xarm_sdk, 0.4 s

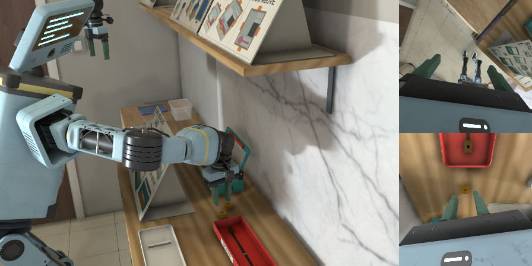R 428 -552 67, 0 1 -100, -98 21 0, 36. L 451 192 455, 0 0 -100, 0 -100 0, 110. Base. Camera -401 -1426 799, 60 70 -38, 74 -67 -5
right.set_servo_cartesian([428.1, -552.2, 66.9, -179.9, 0.4, -102.2])
right.set_gripper_position(281)
left.set_servo_cartesian([451.2, 192.3, 454.8, 180.0, 0.0, 0.0])
left.set_gripper_position(850)
base.move(0.0, 0.0, 0.0)

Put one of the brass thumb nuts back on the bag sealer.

right.set_servo_cartesian([428.0, -552.2, 56.9, -179.8, 0.4, -102.1])
left.set_servo_cartesian([451.0, 192.4, 454.9, 180.0, 0.0, 0.0])
base.move(-0.1, 0.0, 0.0)
